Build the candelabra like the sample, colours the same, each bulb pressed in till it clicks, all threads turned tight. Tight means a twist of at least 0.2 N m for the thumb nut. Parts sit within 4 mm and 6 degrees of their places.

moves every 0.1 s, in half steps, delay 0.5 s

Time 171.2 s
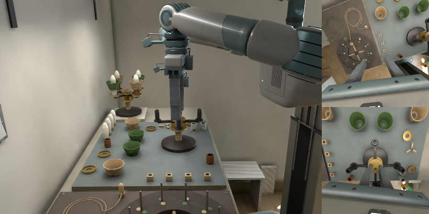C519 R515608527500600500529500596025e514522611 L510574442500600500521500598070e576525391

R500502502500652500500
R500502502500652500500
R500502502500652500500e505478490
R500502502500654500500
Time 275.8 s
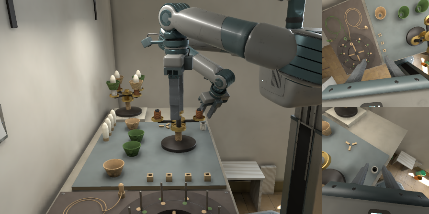C519 R548626569477582553591500541052e512531588 L510574442500600500521500598070e575527392

R500540504
R500544504
R500538502
R502528502
R502516502
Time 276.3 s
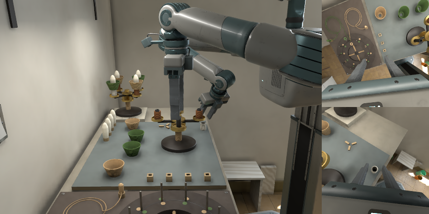C519 R548627569477582552591500541052e512533587 L510574442500600500521500598070e575527392

hold
hold
R502500502500500500473
hold
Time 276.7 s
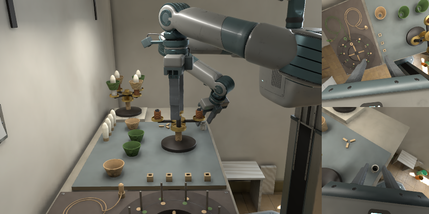C519 R548634569477582553591500541052e511539587 L510574442500600500521500598070e575527392

hold
hold
R502496502
R500476500498500500497
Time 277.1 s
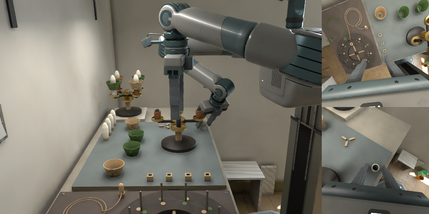C519 R548635569477582553591500541052e511540586 L510574442500600500521500598070e575527392

R500450498498498500497
R493418487500496500500
R485396471500492500500e514404497
R471388446500486500500
R461392427500482502500
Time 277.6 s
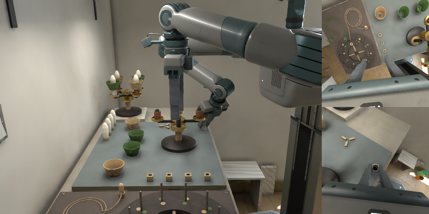C519 R548635569477582553591500541028e511540586 L510574442500600500521500598070e575527392

R452406410500478500500e523416468
R445418401502476500500e534404449
R442426393500474500500e535412445
R440430389500472502500e533426447
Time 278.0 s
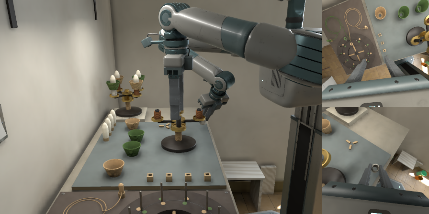C519 R547625567476582552591500542028e512531587 L510574442500600500521500598070e575527392

R440432387500472502500e526450453
R440432387500472500500e524464456
R440432387498472500500e522470458
R440432387498472500500
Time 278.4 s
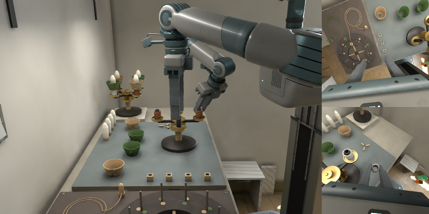C519 R539610554471582549586500552028e515516582 L510574442500600500521500598070e575527392

R440438387498470502500
R440446387498472502500
R447472400500474502500
R454498418500478502500
